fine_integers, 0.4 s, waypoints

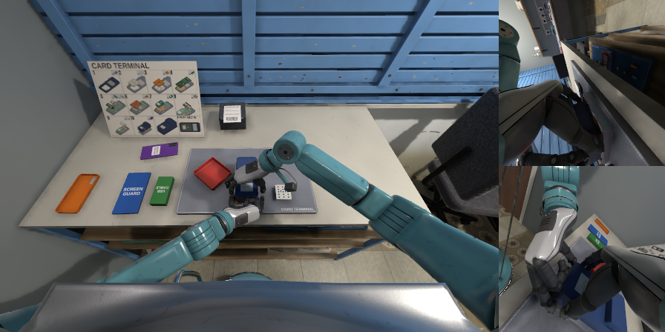R 400 8 72, 0 1 -100, 0 100 1, 87, tips 15 -4 124, 21 98 125, 4 98 125. L 383 8 44, 85 0 -53, 0 100 0, 60, tips 15 4 124, 15 -98 125, 6 -44 74. Base. Head 0 54. Camera 120 0 599, 58 0 -81, 0 -100 0
40042,764,7178,5,-31407,-167,8734,1513,-418,12418,2112,9808,12549,412,9825,12525,38256,812,4384,1,21338,-55,6016,1540,439,12435,1532,-9796,12535,590,-4358,7444,0,0,0,8,9493

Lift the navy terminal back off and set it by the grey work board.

40037,763,7189,4,-31405,-166,6267,1524,919,12428,2109,8582,12557,412,8516,12526,38263,799,4412,0,21338,-60,6024,1537,439,12433,1491,-9769,12535,590,-4284,7446,-14,-2,0,6,9495
